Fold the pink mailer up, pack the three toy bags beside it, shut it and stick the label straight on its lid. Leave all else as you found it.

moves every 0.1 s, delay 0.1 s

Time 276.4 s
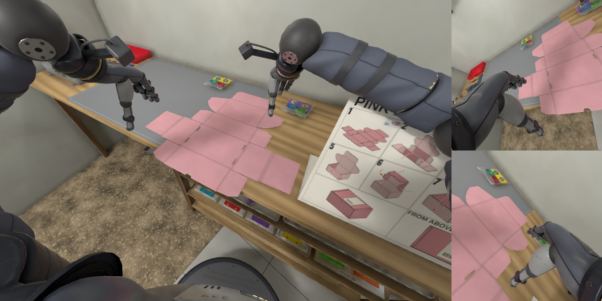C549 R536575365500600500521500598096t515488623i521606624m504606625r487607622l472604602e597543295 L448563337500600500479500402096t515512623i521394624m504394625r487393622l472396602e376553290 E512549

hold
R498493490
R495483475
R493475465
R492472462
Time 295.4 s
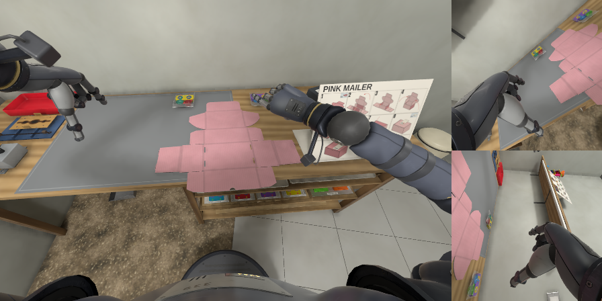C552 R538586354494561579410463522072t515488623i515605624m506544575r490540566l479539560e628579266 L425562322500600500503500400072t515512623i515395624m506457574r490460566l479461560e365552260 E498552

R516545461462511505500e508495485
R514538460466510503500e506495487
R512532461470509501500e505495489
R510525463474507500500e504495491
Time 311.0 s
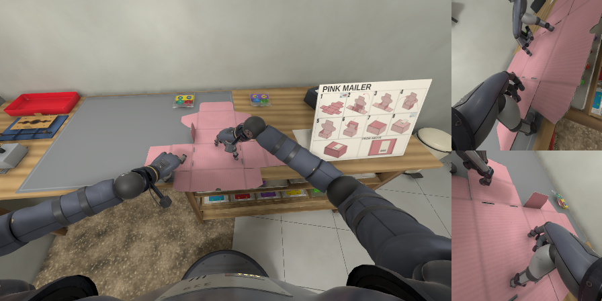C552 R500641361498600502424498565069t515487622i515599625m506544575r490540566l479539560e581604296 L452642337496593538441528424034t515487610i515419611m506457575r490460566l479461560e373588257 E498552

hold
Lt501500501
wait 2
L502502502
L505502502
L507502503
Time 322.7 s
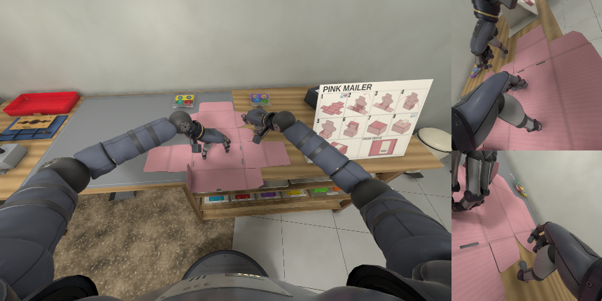C552 R529635388501593537434473570028t515517612i516577613m506544573r490540565l478539559e593601291 L490640354500600500408500461086t515504625i521403626m504402626r488399621l472399604e405587298 E498552

R501518501t500496500i500504500m500500501r500500501l500499501 L498511499
R499511500t500493499i499506499l500500502 L498511499m500496501l499498499
Rm500500503r500500502l500500502
Rr500500501l500500501 Lm499495501
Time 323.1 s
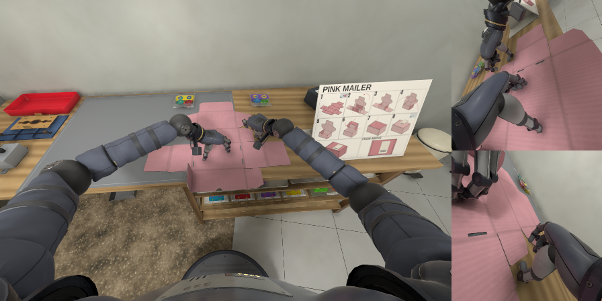C552 R530642388501593537434472570032t515514610i515580612m506544574r490540565l478540559e593603290 L490641355501600502408502461091t515507625i521400625m505402625r488399621l473402606e405588298 E498552

Rt500499500
Lt500500499m499494501
R500501502 Lm499493501
L499511500
Rl501500500 L499512500m499492501
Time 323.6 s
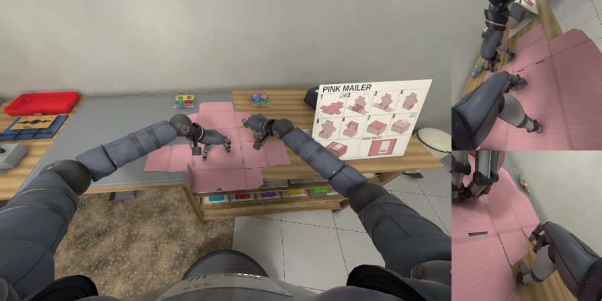C552 R530642388501593537434472570034t515513610i515580611m506544574r490540566l478539559e593603290 L490640355501600502408502461091t515507624i521400625m504402625r488399621l473402605e405588298 E498552

L499513499
Lm498491501
Lt500498501m498490501
Lm498489501
hold
R500502502 Lt500498501m498488500
R497503502500501500500 L499514500t500498501m498488500
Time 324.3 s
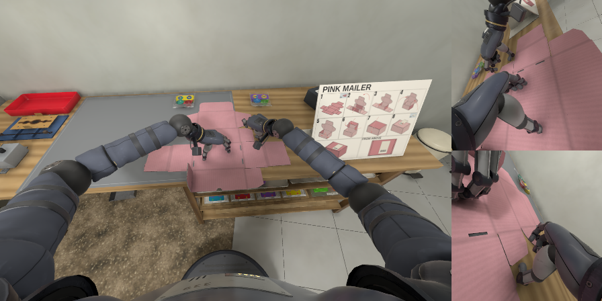C552 R530642389501593537434472570034t515513610i515580611m506544574r490540566l479539559e593603290 L490640356502600502408503461092t515508624i521400625m504401625r488399621l472401605e406588298 E498552

R494504502 Lm499488500
R494503502
R496502502499500500500 Lm499490500
R496501502
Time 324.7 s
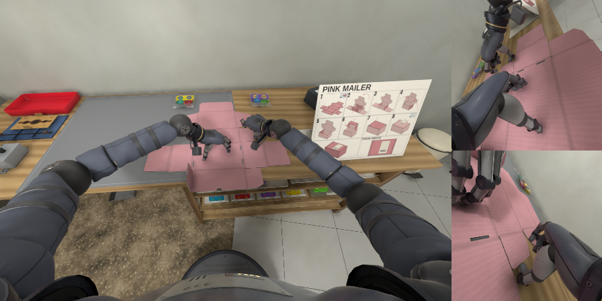C552 R528642389501593537435473570034t514512610i515580611m506544574r490540566l479539559e591604290 L490641356502600502408503461094t515508624i521400625m504398625r488399621l472401605e406588298 E498552

R497500502 Lt499497500
R497496502 Lm499492500
R496492502 L498513499i500501500m500496500
R494488502t502501499 Lt500492502i500503501m500503500
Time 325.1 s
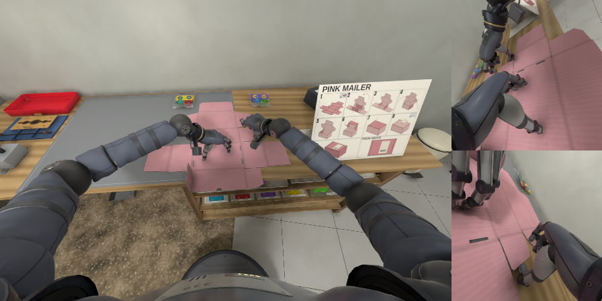C552 R528641389501593537434473571035t514512611i515580611m506544574r490540566l479539559e591604291 L490641356502600502408502461096t515509624i521400625m503394625r488399621l472401605e405588298 E498552

R491485502t503502499e500494506 Lt500488503i500505502m501506501
R488483502 L497513499t500490502i500503501
R484482501t504503499 Lt500491502
R479485500t505503499 Lt500489502i500503500m501506501
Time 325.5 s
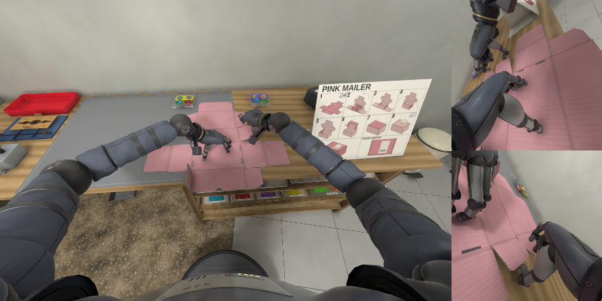C552 R524633389502593537434473570035t512512610i515580611m506544574r490540566l479539559e590601293 L490641356501600502408502461095t515508624i521402626m503394624r488399621l472401605e405588298 E498552

R476488500 Lt500487502i500504500
R472493500t507502499 Lt500488502
R469499501500500502500 Lt500489502i500503501
R469507503504500505500t507500501 Lt500491502i500502501
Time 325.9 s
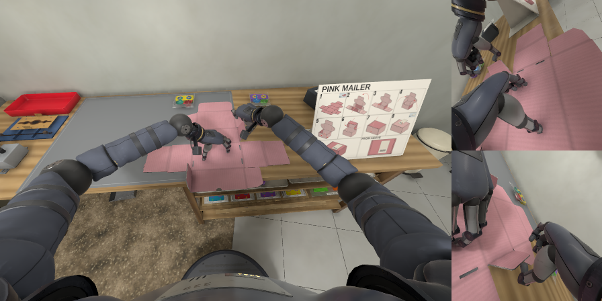C552 R514627388500593537434472570031t515516608i515580611m506544574r490540566l479539559e584601297 L490641356501600502408501460094t515508624i521402625m503394624r488399621l472401605e406588298 E498552

R473515505507500507500 Lt500494501i500501500m501505501
R480522503509501509500t503497503 L499513499t500495501
R483519501510501510500t501499502
R490520499507500506500t500499502 Lt499495501i500500501
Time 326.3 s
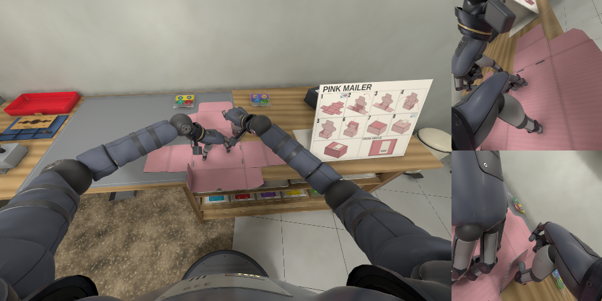C552 R505633389490587548439457566033t519514610i515580611m506544574r490540566l479539559e578609292 L490641356501600501408501461094t516508624i521402625m504395624r488399621l472401605e406588298 E498552

R495518500t499499501 Li500499500
R499516502501500501500t498498501 Lt500496501
R501510502500500500500t497498500
R505490502498500498500 Lt500497501
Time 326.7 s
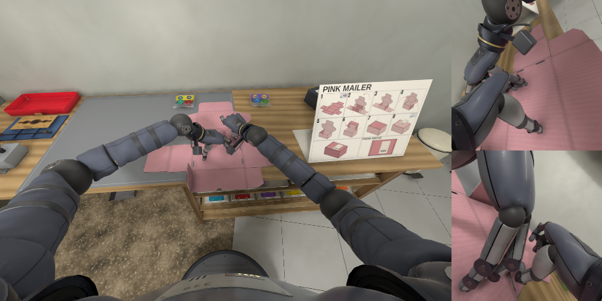C552 R503638389488585551440453565033t518513611i515580611m506544574r490540566l479539559e577612289 L490641356501600501408502461094t515508624i521402626m504396624r488399621l472401605e406588298 E498552

R510473503495500496500t497498500 Li500498500m500503501
R518468504494500495500t498499500
R524474502493500494500t499500500
R530480491492500493500t500501499 Li500499500
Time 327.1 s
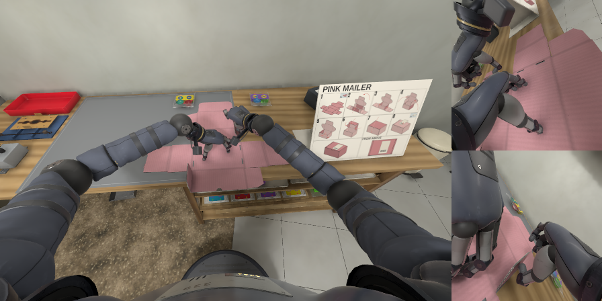C552 R511626389494590544437463568035t515512611i515580611m506544574r490540566l479539559e583604294 L490641356501600501408502461095t516509624i521402626m504396624r488399621l472401605e406588298 E498552

R531485479493500493500 Lt500494501i501500500m500504501
R528492466495500496500 Lt499493501i500501500
R523500457497500498500
R520505452
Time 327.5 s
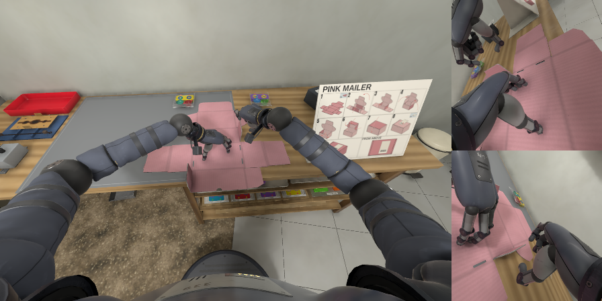C552 R523622375501593537435472571034t515513610i515580611m506544574r490540566l479539559e597602288 L490641356501600501408502461095t515509624i521402626m503396624r488399621l472401605e406588298 E498552

R518507451e533502466 Lt500494502i500499500
R516509452e531500465 Lt500495501
R514513454e527500464 Lm501503501
R512523457 Lt500495501
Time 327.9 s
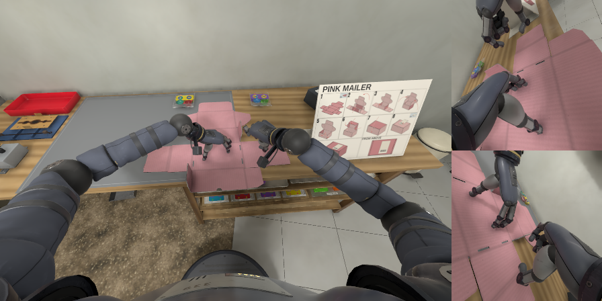C552 R530625354501593537435472571034t515513610i515580611m506544574r490540566l479539559e609603273 L490641356501600501408502461095t515509624i521402626m503396624r488399621l472401605e406588298 E498552

R511531462 Lt500494502i501500500
R507534474 Li500499500
R504531487 Lt500496501
R501525496 Lt500493501i500501500m500504501
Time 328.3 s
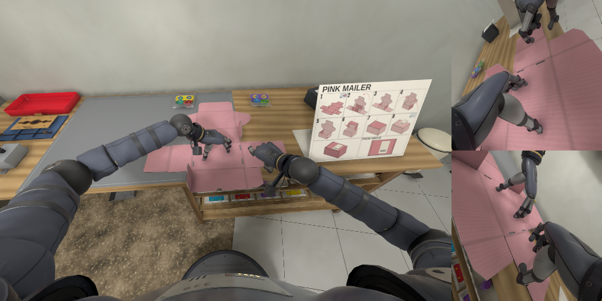C552 R533638341501593537435472571034t515513610i515580611m506544574r490540566l479539559e614605260 L490641356501600502408502461094t515508624i521402626m504396624r488399621l472401605e406588298 E498552

R499517500 Lt500488502i500503500m500506501
Lt500485503i500505501
R499503501 Lt500487503i500504501
Lt500490502i500502500m501505501
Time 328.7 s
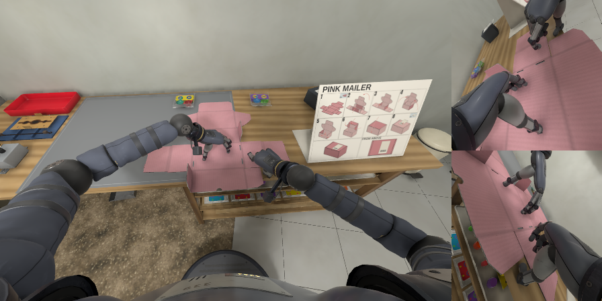C552 R533642341501593537435473571034t515513610i515580611m506544574r490540566l479539559e613606259 L490641356501600501408502461094t515508624i521402626m503396624r488399621l472401605e406588298 E498552

Lt500492501
Lt500490502
Lt500490502i500502501
R500502503t501500501 Lt500492502i500501501m500504502
